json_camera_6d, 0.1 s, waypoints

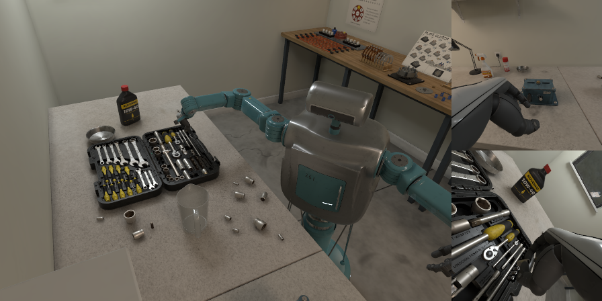R -205 -108 1658, 14 73 67, -54 -51 67, 1, tips 18 34 106, 19 56 108, 7 44 67. L 507 267 782, -48 42 77, 64 -44 63, 17, tips 15 -24 124, 15 -70 126, 7 -43 74. Base. Camera 1807, 1 -82 -57
{"right": {"position": [-0.205, -0.108, 1.658], "rotation": [-0.832, 0.454, -0.319, -0.537, -0.511, 0.671], "gripper": 0.001, "thumb": [0.018, 0.034, 0.106], "index": [0.019, 0.056, 0.108], "middle": [0.007, 0.044, 0.067]}, "left": {"position": [0.507, 0.267, 0.782], "rotation": [-0.605, -0.794, 0.057, 0.638, -0.441, 0.632], "gripper": 0.017, "thumb": [0.015, -0.024, 0.124], "index": [0.015, -0.070, 0.126], "middle": [0.007, -0.043, 0.074]}, "base": [0.000, 0.000, 0.000]}

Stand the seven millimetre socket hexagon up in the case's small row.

{"right": {"position": [-0.206, -0.114, 1.668], "rotation": [-0.824, 0.510, -0.245, -0.522, -0.516, 0.679], "gripper": 0.000, "thumb": [0.018, 0.036, 0.105], "index": [0.019, 0.052, 0.106], "middle": [0.007, 0.044, 0.067]}, "left": {"position": [0.507, 0.268, 0.782], "rotation": [-0.607, -0.793, 0.062, 0.640, -0.441, 0.629], "gripper": 0.016, "thumb": [0.015, -0.025, 0.124], "index": [0.015, -0.069, 0.126], "middle": [0.007, -0.043, 0.074]}, "base": [0.000, 0.000, 0.000]}
